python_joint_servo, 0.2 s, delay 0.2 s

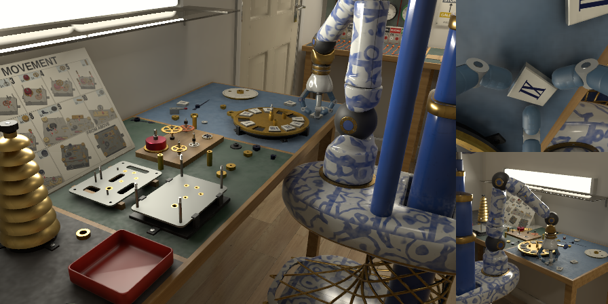R joints 8 -2 -45 131 -2 50 140, 236 -242 786, 0 0 -100, -98 20 0, 40, tips 0 -28 132, 25 14 132, -24 13 132. Torso joints 320. Base. Camera -137 1118 1269, 42 -81 -41, -88 -47 2
arm.servo_j([0.145, -0.034, -0.781, 2.295, -0.038, 0.871, 2.439])
arm.gripper.move(0.040)
arm.move_thumb(0.000, -0.028, 0.132)
arm.move_index(0.025, 0.014, 0.132)
arm.move_middle(-0.024, 0.013, 0.132)
torso.move(0.320)
base.move(0.000, 0.000, 0.000)

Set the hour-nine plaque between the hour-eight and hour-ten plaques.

arm.servo_j([0.145, -0.033, -0.781, 2.295, -0.037, 0.870, 2.438])
arm.gripper.move(0.033)
arm.move_thumb(0.000, -0.023, 0.132)
arm.move_index(0.022, 0.012, 0.132)
arm.move_middle(-0.021, 0.012, 0.132)
